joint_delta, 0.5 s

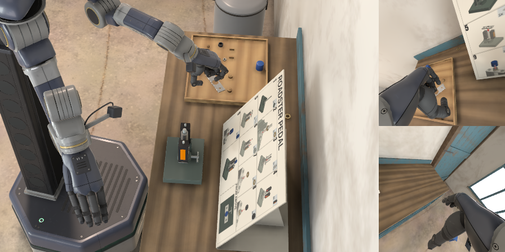R joints 41 33 9 118 -9 -114 -1, 341 -500 312, 0 0 -100, 58 -82 0, 96, tips 15 -12 123, 21 106 124, 4 106 125, -13 107 122, -28 104 102. L joints -25 9 -5 93 -31 -82 64, 469 93 89, 4 -6 -100, -83 -56 0, 22, tips 16 -21 106, 17 -72 107, 6 -44 74, -10 -40 66, -22 -39 59. Torso joints 670. Base. Camera 715 -1166 1524, -14 60 -79, 97 25 1

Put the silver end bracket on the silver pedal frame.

R500500500500500501500500 L571443555438491636529498t500498500i500500501m500500501r500501500l501500500 B500500500
